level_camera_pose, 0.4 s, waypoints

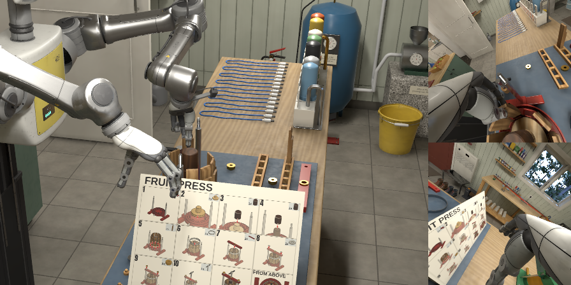R -128 748 1279, 0 100 0, 98 0 -18, 104, tips 9 -10 133, 25 112 135, 7 113 135, -11 113 131. L -58 882 1769, 9 98 -17, 21 -19 -96, 4, tips 16 -37 135, 25 -57 132, 9 -58 130, -11 -44 71. Base. Camera 1110, 1 45 89, 100 -2 0
R468687570500600500598500482104t500500500i500500500m500500500r500500500 L485721692509598483521481404004t500500500i500500500m500500500r500500500 B500500500

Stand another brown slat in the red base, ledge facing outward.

L485723692509598483521481404000t507466486i496512493m497514491r500500499
